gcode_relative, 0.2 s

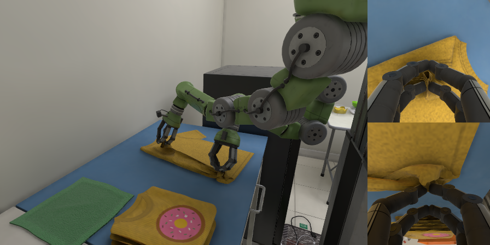R 341 25 48, 8 52 -85, -99 13 -1, 0, tips 18 -9 143, 18 7 143, -18 5 143, -18 -5 143. L 646 -72 60, 37 26 -89, 79 -60 15, 0, tips 18 4 147, 18 -5 148, -18 -9 145, -18 6 144. Base. Camera 161 702 488, 41 -84 -35, -90 -43 -1

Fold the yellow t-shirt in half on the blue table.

T1 G91 G1 X-0.3 Y-1.2 Z-1.8 A0.2 B0.1 C0.0 S0.0
T2 G91 G1 X0.2 Y-3.9 Z-8.1 A1.0 B-0.6 C-1.0 S0.0
